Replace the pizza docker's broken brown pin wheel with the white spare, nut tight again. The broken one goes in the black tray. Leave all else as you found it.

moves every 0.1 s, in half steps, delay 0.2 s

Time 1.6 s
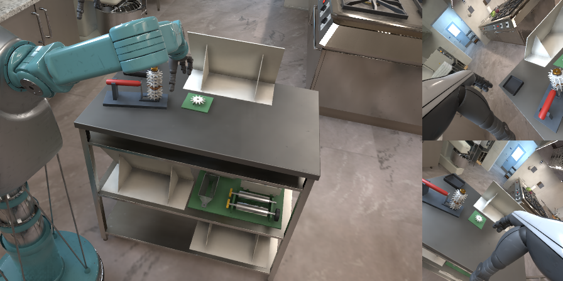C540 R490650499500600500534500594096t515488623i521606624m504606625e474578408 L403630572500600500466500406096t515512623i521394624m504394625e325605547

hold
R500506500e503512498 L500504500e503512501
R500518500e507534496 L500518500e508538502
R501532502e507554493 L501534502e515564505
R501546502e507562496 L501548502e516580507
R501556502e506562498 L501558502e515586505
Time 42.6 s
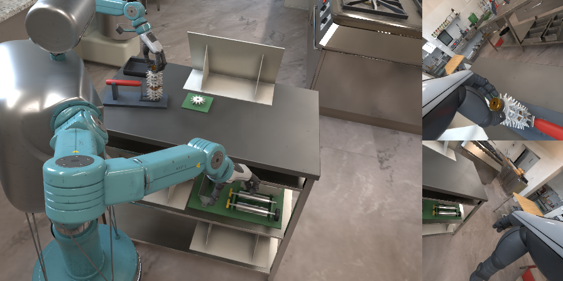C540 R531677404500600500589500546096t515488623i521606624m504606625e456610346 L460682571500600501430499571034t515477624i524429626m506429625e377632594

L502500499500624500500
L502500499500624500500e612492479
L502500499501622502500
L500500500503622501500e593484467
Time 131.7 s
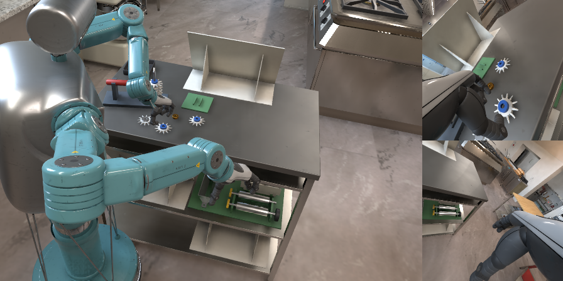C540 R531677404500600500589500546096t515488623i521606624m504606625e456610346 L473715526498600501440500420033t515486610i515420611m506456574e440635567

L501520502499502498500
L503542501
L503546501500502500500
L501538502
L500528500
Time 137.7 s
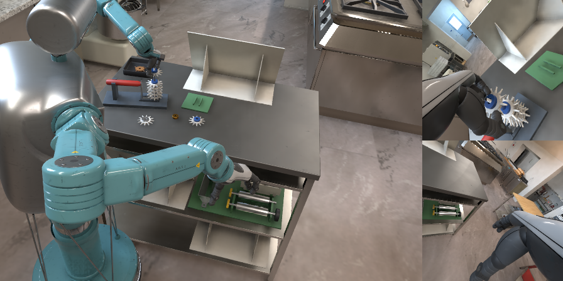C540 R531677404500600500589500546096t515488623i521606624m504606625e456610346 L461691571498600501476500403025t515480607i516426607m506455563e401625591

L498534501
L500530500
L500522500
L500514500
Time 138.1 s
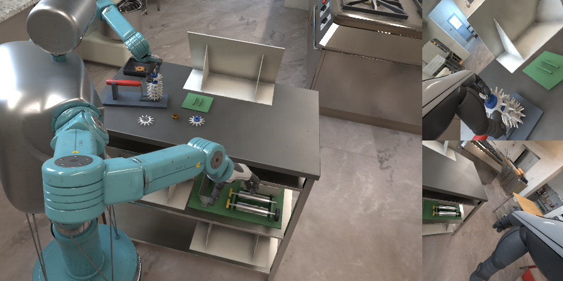C540 R531677404500600500589500546096t515488623i521606624m504606625e456610346 L461697571503600499476500403025t516480607i516426607m506455563e399629592

L500506500
hold
hold
Lt501490498i501510498
L500500500t501496500i501504500m500500502
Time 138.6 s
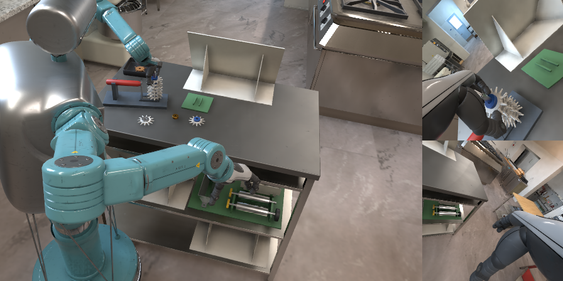C540 R531677404500600500589500546096t515488623i521606624m504606625e456610346 L461699571503600499476500403025t516480607i516426607m506455563e400630592

Lt500503502i499497502m500501507
L500500500t500507503i499494503m500501509
Lt500508502i499493503m500501509
Lt500507501i499494502m500500507
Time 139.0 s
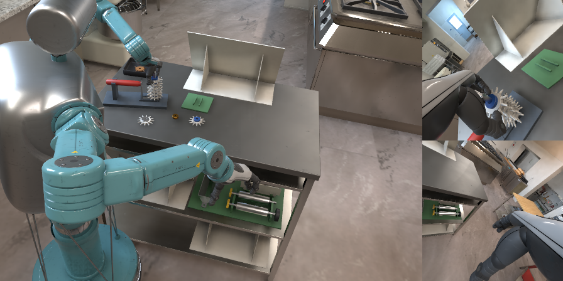C540 R531677404500600500589500546096t515488623i521606624m504606625e456610346 L461699571503600499476500403027t516482608i516424609m506456569e400629592

Li499496501
Lt499500500i499500500m500500503
Lt500498500i500501499m500500502
L500496500
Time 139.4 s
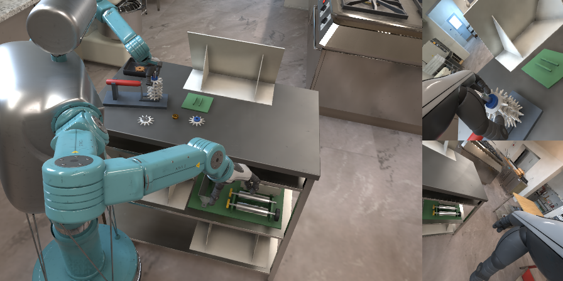C540 R531677404500600500589500546096t515488623i521606624m504606625e456610346 L461699571503600499476500403036t515488609i515418611m506457576e400629592

L500492500t500499500
L500484500
L500470500m500500499
L500456500
L508442495m500500498e497468495
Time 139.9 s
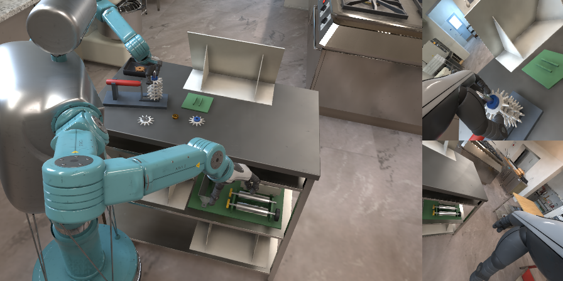C540 R531677404500600500589500546096t515488623i521606624m504606625e456610346 L461696571503600499476500403034t515486609i515419610m506456577e399628592

L525426484m500500498e518454484
L547424470
L571440455
L586462446499500503500
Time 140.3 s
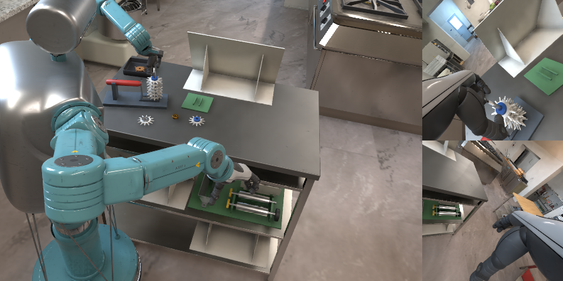C540 R530677404500600500589500546096t515488623i521606624m504606625e456610346 L464683569503600499476500403034t515486609i515419610m506456575e402620589

L595482440
L596500439501502502500e600490437
L593520441
L586542446501500502500
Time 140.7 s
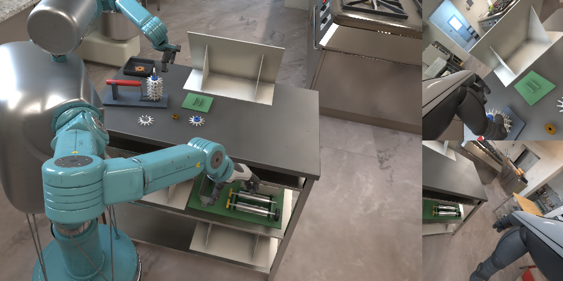C540 R531677404500600500589500546096t515488623i521606624m504606625e456610346 L482676557501600499476500403034t515486609i515419610m506456575e423616578

L578564451
L567582460
L551596468500500500500e552554455
L535602480e542556462
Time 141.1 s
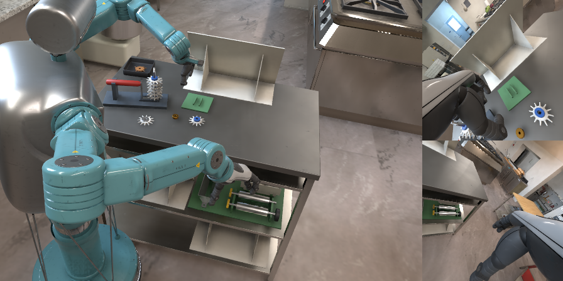C540 R531677404500600500589500546096t515488623i521606624m504606625e456610346 L500686546499600500476500403034t515486609i515419610m506456575e440623565

L523602488502502499500
L513592494502502499500
L505576497
L502550499500500500500
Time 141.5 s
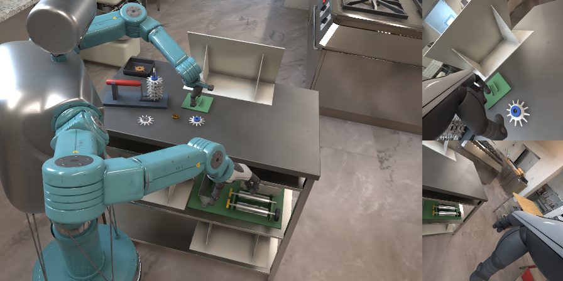C540 R531677404500600500589500546096t515488623i521606624m504606625e456610346 L507707542498600500475500403034t515486609i515419610m506456575e447635559

L500522500
hold
hold
L500522500
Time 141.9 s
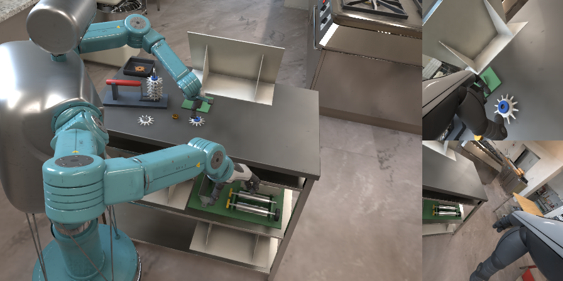C540 R531677404500600500589500546096t515488623i521606624m504606625e456610346 L507715541498600500475500403034t515486609i515419610m506456575e447640558

L502544499
L502548499500502500500e507524489
L500538500
L500528500
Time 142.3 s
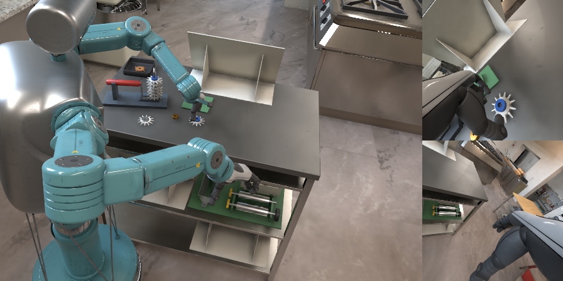C540 R531677404500600500589500546096t515488623i521606624m504606625e456610346 L507721541498600500475500403034t515486609i515419610m506456575e448644556

L500520500
L500510500
L500504500
hold
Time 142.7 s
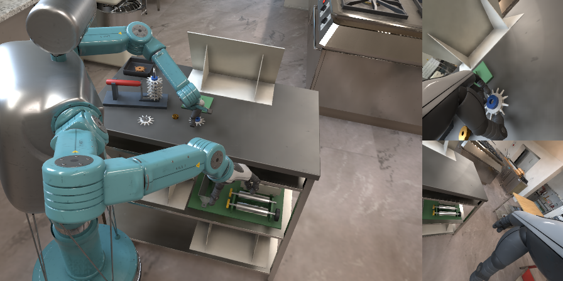C540 R531677404500600500589500546096t515488623i521606624m504606625e456610346 L507726541498600500474500403034t515486609i515419610m506456575e449646555

hold
L500504500t501498497i501503497
L500508500t501496497i501505497
Lt501495497i501505498
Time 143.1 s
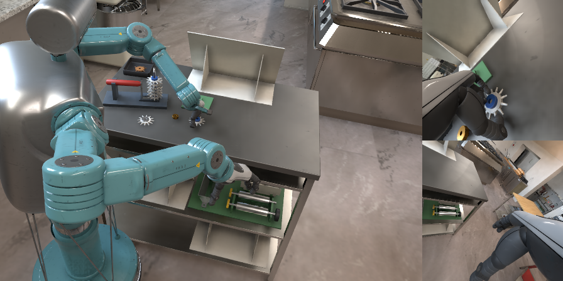C540 R531677404500600500589500546096t515488623i521606624m504606625e456610346 L507727541498600500474500403033t515486609i515420609m506456575e449646555

L500504500t501496499i501505500
L500502500t500498500i500501500
Lt500496499i500504499m500500498
L500498500t500491499i501508498m500500497
L500494500t501489498i502511497m500500497
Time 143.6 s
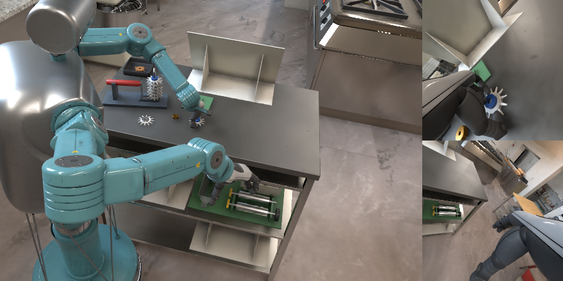C540 R531677404500600500589500546096t515488623i521606624m504606625e456610346 L507727541499600500474500403027t516482606i516424607m506456575e449647555

L500488500m500500497
L500482500t501490497m500500497
L500470500i501510497m500500497
L498456501m500500497
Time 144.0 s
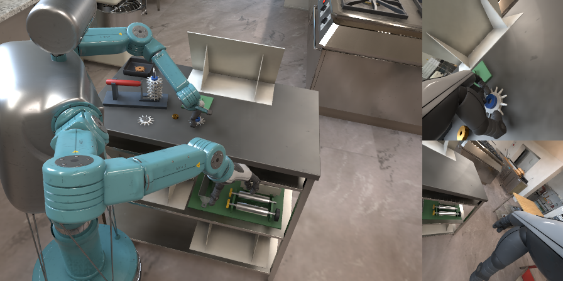C540 R531677404500600500589500546096t515488623i521606624m504606625e456610346 L507726541498600500474500403024t515480607i517426607m506456571e448645556

L493432507e490454518
L483412511t502489497i501511497m500500497e483438525
L468400520501498502500e472432534
L454400529m500500497e458434546
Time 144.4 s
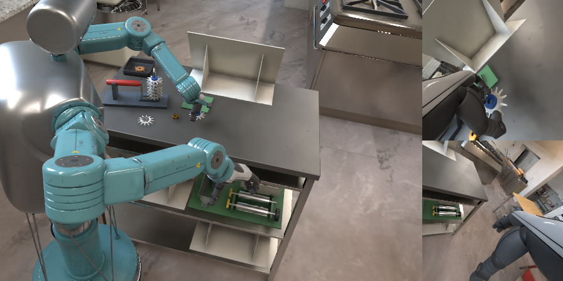C540 R531677404500600500589500546096t515488623i521606624m504606625e456610346 L506714542499600500474500403024t515480607i516426607m506456567e446637560

L440406540499500503500e442440558
L428416548e431444563
L419426551t502488497i502511496m500499498e421452562
L412438555e412462560
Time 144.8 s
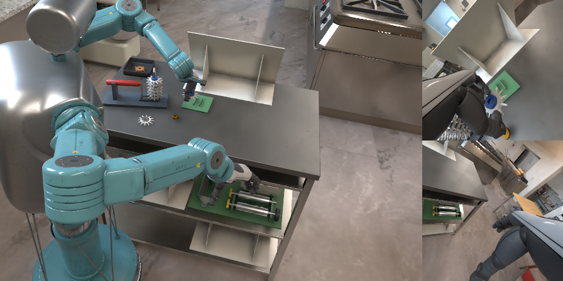C540 R531677404500600500589500546096t515488623i521606624m504606625e456610346 L496694549498600500474500403024t515480607i516426608m506456564e435623571

L408446560e404472558
L406458561500498504500e401482553
L413468557e401488546
L420480550
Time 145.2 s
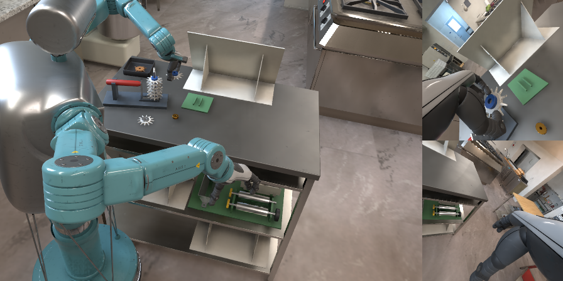C540 R531677404500600500589500546096t515488623i521606624m504606625e456610346 L477681560498600500475500403024t515480607i517426608m506455563e415617583

L439490538
L458498527
L478502514
hold
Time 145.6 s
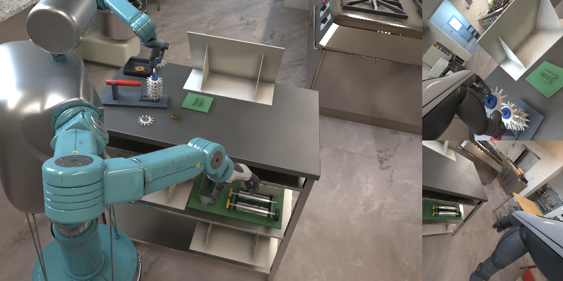C540 R530677404500600500589500546096t515488623i521606624m504606625e456610346 L462677570497600501475500403024t515480607i517426608m506455563e399618589

hold
hold
L500514500
L500528500
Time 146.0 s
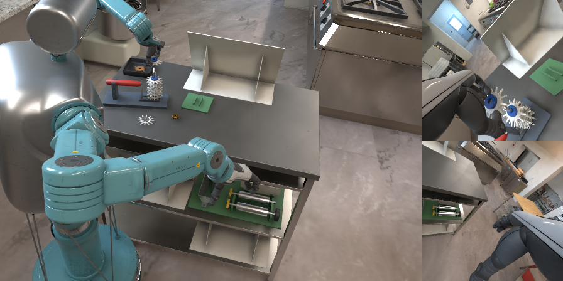C540 R531677404500600500589500546096t515488623i521606624m504606625e456610346 L460678571497600501475500403024t515480607i517426608m506455563e398618590

L500534500
L500532500
L500528500
L500524500
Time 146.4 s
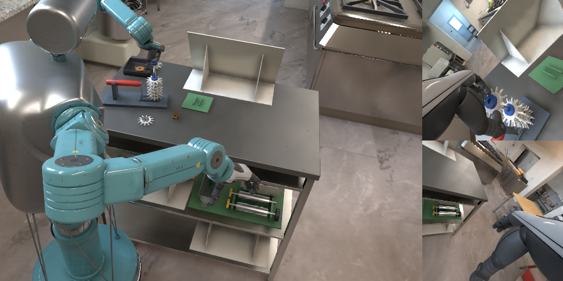C540 R531677404500600500589500546096t515488623i521606624m504606625e456610346 L460683571496600501475500403024t515480607i517426608m506455563e399621590

L500518500
L500514500
L500512500
L500510500
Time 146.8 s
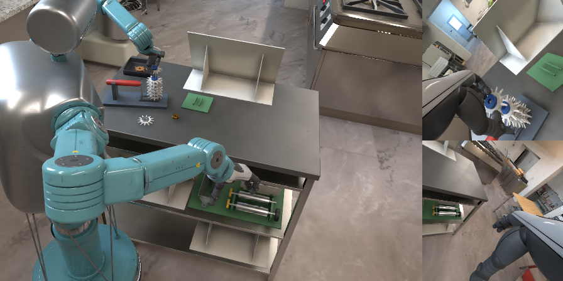C540 R531677404500600500589500546096t515488623i521606624m504606625e456610346 L460688571496600501475500403024t515480607i517426608m506455563e400623591

hold
hold
hold
L500504500
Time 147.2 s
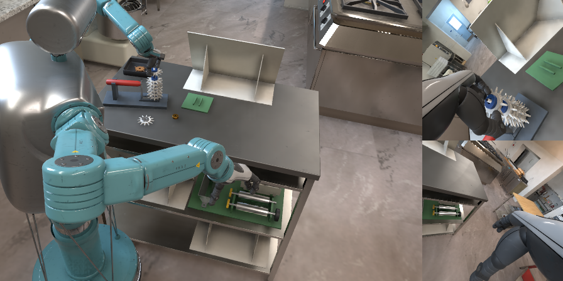C540 R531677404500600500589500546096t515488623i521606624m504606625e456610346 L460689571496600501475500403024t515480607i517426608m506455563e401624591

L500510500499500498500
L500520500497500492500e494504502
L498526501497500488500e485512507
L498522501498500489500e490512504
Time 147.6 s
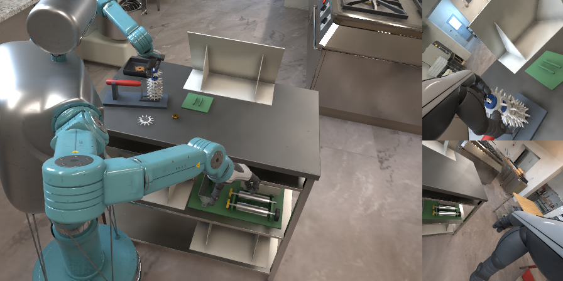C540 R531677404500600500589500546096t515488623i521606624m504606625e456610346 L461692571499600500475500403024t515480607i517426608m506455563e400625591

L500514500e498512504
L500508500e502506499
hold
hold
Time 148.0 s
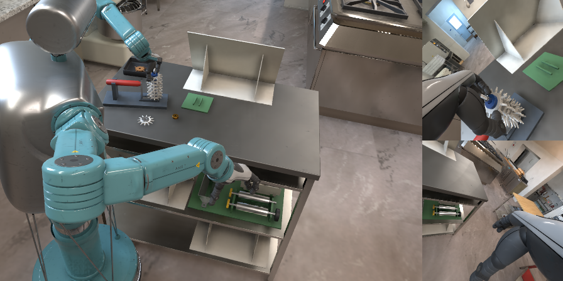C540 R531677404500600500589500546096t515488623i521606624m504606625e456610346 L461695571503600499475500403024t515480607i517426608m506455563e399627592

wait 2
Lt502490497i501510497m500500501
Lt501496500i500504500m500501505
L500500500t501504502i499497502m500499507
Lt501507502i499493502m500501510
Lt501508502i499492502
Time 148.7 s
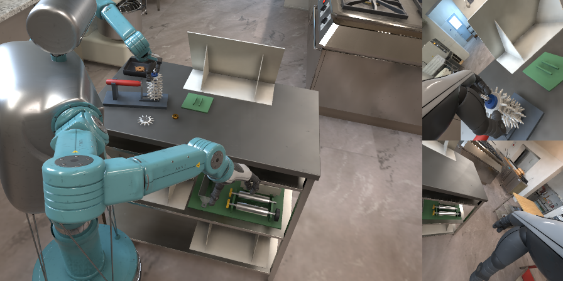C540 R531677404500600500589500546096t515488623i521606624m504606625e456610346 L461695571503600499475500403024t515480607i517426608m506456565e399626592

Lt500506501i499493501
Lt499502501i499498501m500500503
L500498500i500501500
L500492500t500499500
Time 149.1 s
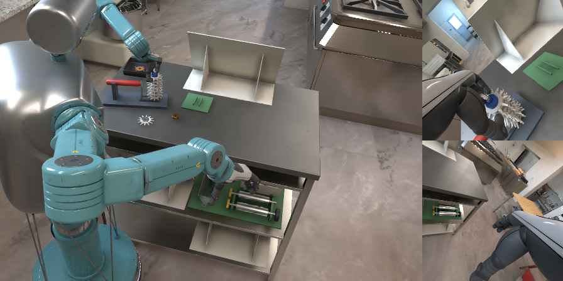C540 R531677404500600500589500546096t515488623i521606624m504606625e456610346 L461695571503600499475500403035t516488609i515418610m506457574e399627592

L500482500
L500470500
L500456500m500500499
L498446485
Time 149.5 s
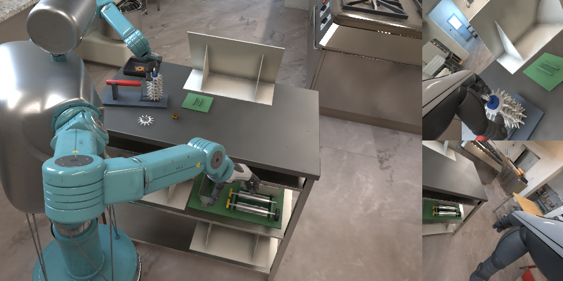C540 R531677404500600500589500546096t515488623i521606624m504606625e456610346 L461692571503600499475500403034t515487610i515420610m506456575e398625592

L493438455501500502500
L488450425e542454476
L484480404e566458466
L483516397500500504500e584456454
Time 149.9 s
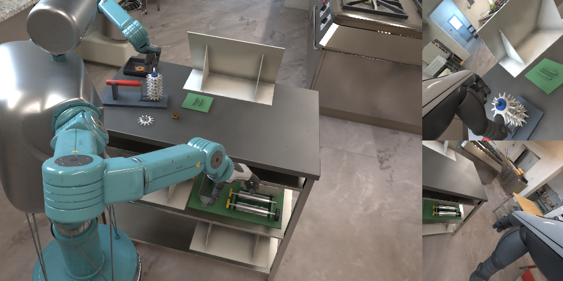C540 R531677404500600500589500546096t515488623i521606624m504606625e456610346 L459681565503600499475500403034t515487610i515420610m506456574e401619589

L484550406e596478449
L485574424500500504500e596512454
L490594443e590546460
Re500500500 L494602461499500503500e575560469
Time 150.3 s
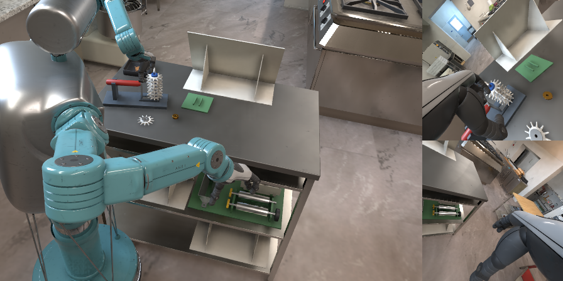C540 R531677404500600500589500546096t515488623i521606624m504606625e456610346 L456686545501600500475501403033t515487610i515420610m506456574e420615579

L497602476499500503500
L496590486e537574488
L497572492
L499548498498500501500
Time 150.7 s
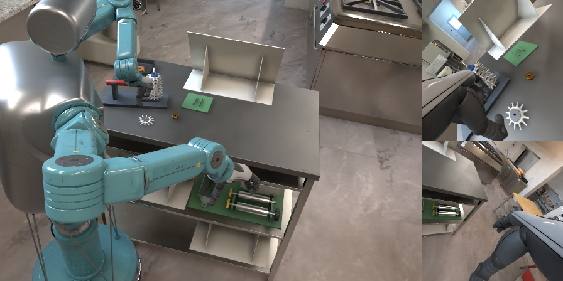C540 R531677404500600500589500546096t515488623i521606624m504606625e456610346 L455707538499600501475500403034t515487610i515420610m506456574e433629574

L500522500
L500504500500500500500
hold
L500500500
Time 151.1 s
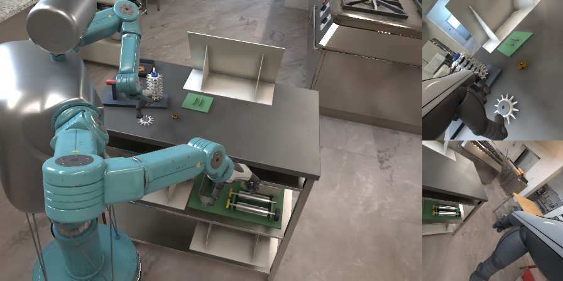C540 R531677404500600500589500546096t515488623i521606624m504606625e456610346 L454715537498600500475500403034t515487610i515420610m506456574e434634573

L500502500
L501520502
L501540502
L500546500
L500540500
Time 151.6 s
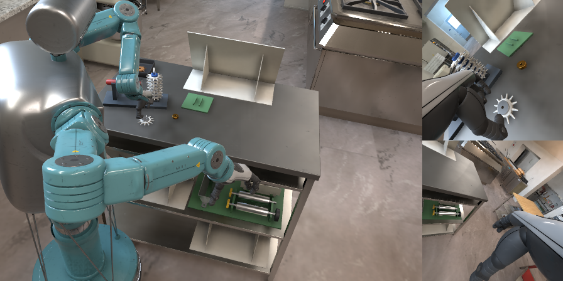C540 R531677404500600500589500546096t515488623i521606624m504606625e456610346 L455718537498600500475500403034t515487610i515420610m506456574e435637573

L500528500500502500500
L498520501
L500510500
L500504500
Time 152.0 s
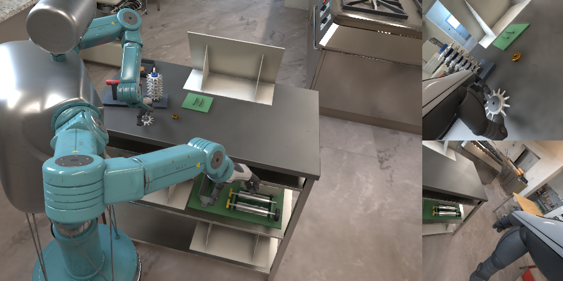C540 R531677404500600500589500546096t515488623i521606624m504606625e456610346 L455726537498600500475500403034t515487610i515420610m506456574e436642572

hold
hold
L500504500t501496497i501505497
L500508500
L500508500t501496497e498514501
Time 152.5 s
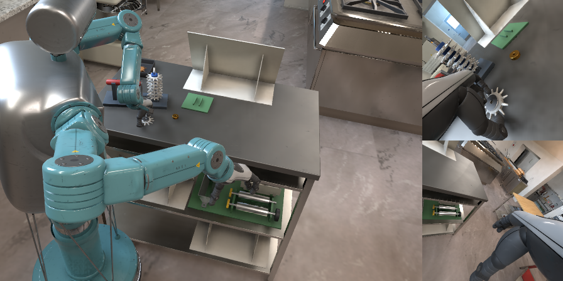C540 R531677404500600500589500546096t515488623i521606624m504606625e456610346 L455727537498600500474500403033t515486610i515420610m506456574e436642572

Lt500496499i500504500
Lt500498500i500502500
Lt500494499i501506499m500500497
L500500500t501490498i502510497
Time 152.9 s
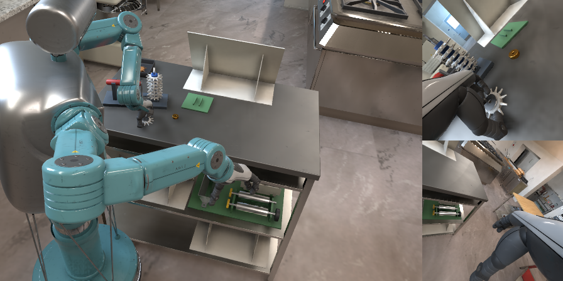C540 R531677404500600500589500546096t515488623i521606624m504606625e456610346 L455727537498600500474500403027t516483607i516424608m506456574e436644573

L500494500t501489498i502511497m500500497e493508507
L500488500m500500497
L498482501t501489497i501510497m500500497
L500470500m500500497
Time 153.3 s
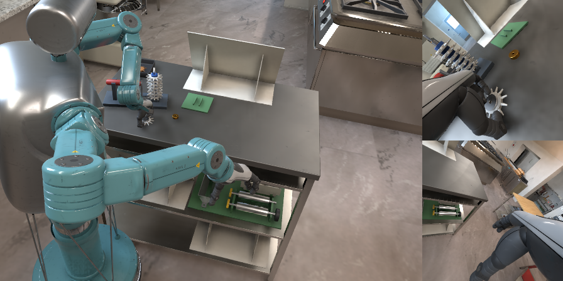C540 R531677404500600500589500546096t515488623i521606624m504606625e456610346 L455727537498600500474500403025t516481607i517426607m506456571e435645574

L501456502m500500497
L503430505e490442504
L501408509t502493498i501507498m500500497e481422507
L505394518501498502500t503494498i501506498m500500497e464416518
